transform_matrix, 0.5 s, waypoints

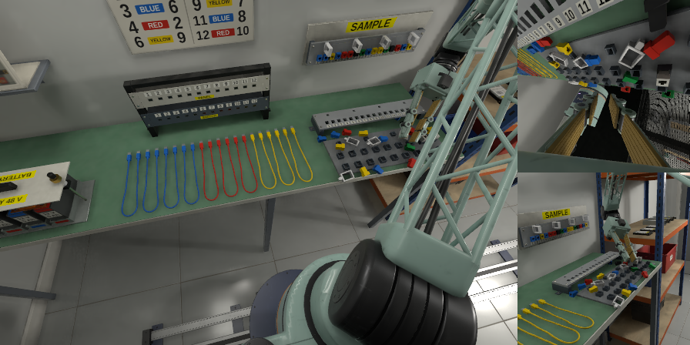R 495 -474 946, -63 56 -54, -50 -82 -27, 30. Base. Camera 49 195 1579, 53 -12 -84, -22 -98 0
matrix: 0.594 -0.500 -0.630 0.495 -0.103 -0.824 0.557 -0.474 -0.798 -0.266 -0.541 0.946; gripper: 0.030
base: 0.000 0.000 0.000

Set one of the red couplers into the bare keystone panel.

matrix: 0.535 -0.571 -0.623 0.455 -0.082 -0.768 0.635 -0.525 -0.841 -0.289 -0.457 0.904
